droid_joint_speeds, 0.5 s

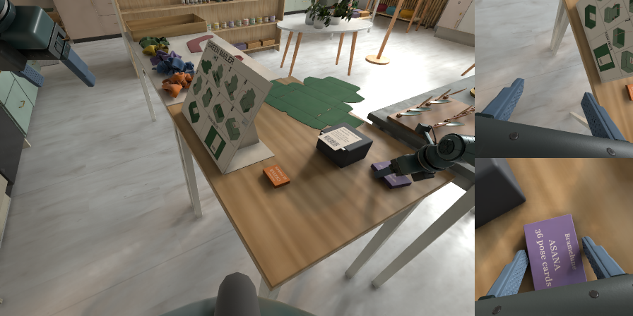R joints 76 57 -103 60 104 -36 -15, 600 -467 15, 48 10 -87, 20 -98 0, 77. L joints 120 64 -96 108 88 -84 44, 501 303 356, 51 -1 -86, -1 -100 1, 81. Torso joints 418. Base. Head 0 43. Camera 112 0 531, 73 0 -68, 0 -100 0

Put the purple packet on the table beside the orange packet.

[0.05, 0.04, 0.00, 0.07, -0.04, -0.04, 0.05, 0.45, 0.00, 0.01, 0.00, 0.01, 0.00, 0.00, 0.00, 0.26, 0.000, 0.000, 0.000, 0.000, 0.00, 0.00]
